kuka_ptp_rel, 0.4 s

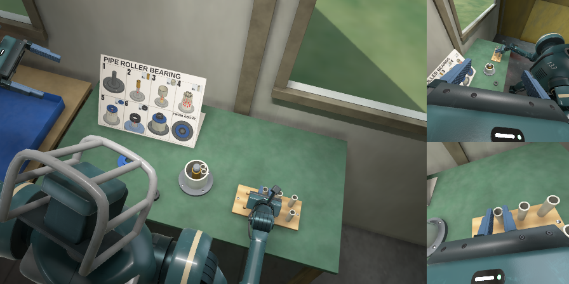R joints -13 28 14 118 -151 52 4, 469 -378 86, 83 0 -56, -1 -100 -1, 21. L joints 81 67 -26 95 -41 92 -31, 370 264 563, 15 -91 -40, -99 -13 -8, 110. Torso joints 473. Base. Camera -162 -266 1262, 55 9 -83, 26 -96 7

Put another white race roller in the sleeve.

R: PTP_REL {A1 1.97, A2 3.22, A3 -0.63, A4 6.07, A5 4.24, A6 6.41, A7 0.33}
R: GRIP(15.0)
